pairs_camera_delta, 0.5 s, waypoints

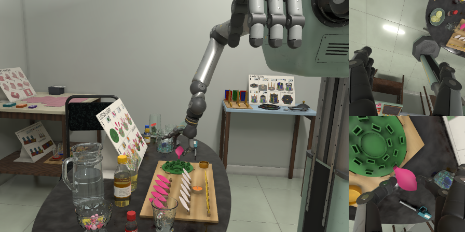R 26 154 1400, -32 85 41, -70 -50 50, 36, tips 0 -29 145, 23 96 135, 0 25 147, -23 93 136. L 106 -110 413, -3 97 22, -13 -22 97, 126, tips 0 76 145, 23 -74 147, 0 -74 147, -23 -74 147. Base. Camera 530, 3 -97 -22

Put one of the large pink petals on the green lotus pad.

R: position x=-1 y=+3 z=+1 rotation rx=+1.5 ry=+0.7 rz=+1.1 grip=-15 thumb thumb_x=+0 thumb_y=+2 thumb_z=-1 index index_x=+0 index_y=+1 index_z=-1 middle middle_x=+0 middle_y=-4 middle_z=-1 ring ring_x=+0 ring_y=+0 ring_z=+0 | L: position x=+0 y=+0 z=+0 rotation rx=+0.0 ry=+0.0 rz=+0.1 | base forward=+0 left=+0 turn_left=+0.0
